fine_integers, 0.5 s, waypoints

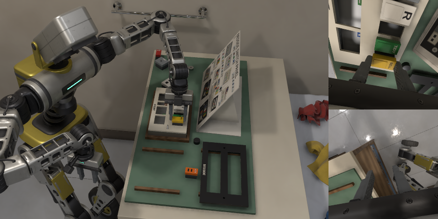R 320 -180 131, 0 0 -100, -94 -34 0, 40. L 379 293 92, 12 -21 -97, 87 49 1, 47. Base. Camera 1077 -799 1311, -43 61 -67, 81 58 1
31977,-17967,13080,25725,-17992,3,3987,37865,29281,9239,14812,25197,-1691,4653,0,0,0

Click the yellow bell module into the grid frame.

31981,-17966,13075,25722,-17996,2,3987,37899,29270,6007,14812,25207,-1697,3654,-1,-1,0
